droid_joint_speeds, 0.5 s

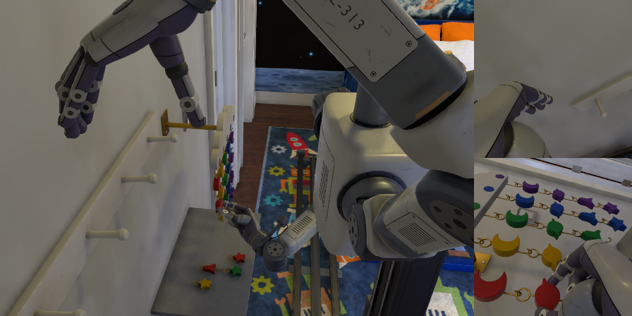R joints -18 20 -40 103 84 95 37, 363 -266 295, 90 -22 37, -14 -96 -22, 18, tips 15 22 124, 15 65 126, 7 45 63, -10 42 56, -22 42 51. L joints 0 136 43 73 125 -96 15, 413 368 921, 0 0 -100, -100 0 0, 96, tips 15 12 123, 21 -106 124, 4 -106 125, -13 -107 122, -28 -104 102. Torso joints 941. Base. Camera 310 763 1120, 1 -85 -53, -100 -1 0

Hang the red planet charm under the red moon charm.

[-0.14, 0.04, -0.06, 0.10, 0.02, 0.06, -0.07, 0.68, -0.002, -0.027, 0.002, -0.002, 0.034, 0.003, 0.000, -0.002, 0.012, 0.002, -0.006, 0.005, -0.001, 0.000, 0.006, 0.01, -0.01, 0.00, 0.01, 0.00, 0.00, 0.00, 0.00, 0.000, 0.000, 0.000, 0.000, 0.000, 0.000, 0.000, 0.000, 0.000, 0.000, 0.000, 0.000, 0.000, 0.000, 0.000, 0.001, 0.000, 0.000, 0.000]
